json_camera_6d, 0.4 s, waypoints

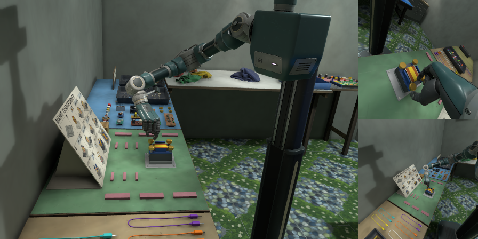R -120 67 1320, -7 94 34, 66 30 -69, 21, tips 15 22 124, 15 72 125, 6 43 74, -10 40 66, -21 39 60. Base. Camera 644, 7 -93 -35
{"arm": {"position": [-0.120, 0.067, 1.320], "rotation": [0.745, -0.181, 0.642, 0.664, 0.297, -0.687], "gripper": 0.021, "thumb": [0.015, 0.022, 0.124], "index": [0.015, 0.072, 0.125], "middle": [0.006, 0.043, 0.074], "ring": [-0.010, 0.040, 0.066], "little": [-0.021, 0.039, 0.060]}, "base": [0.000, 0.000, 0.000]}

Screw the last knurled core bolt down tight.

{"arm": {"position": [-0.122, 0.085, 1.327], "rotation": [0.745, -0.181, 0.642, 0.663, 0.297, -0.687], "gripper": 0.021, "thumb": [0.016, 0.021, 0.124], "index": [0.015, 0.072, 0.125], "middle": [0.006, 0.043, 0.074], "ring": [-0.010, 0.040, 0.066], "little": [-0.021, 0.039, 0.059]}, "base": [0.000, 0.000, 0.000]}
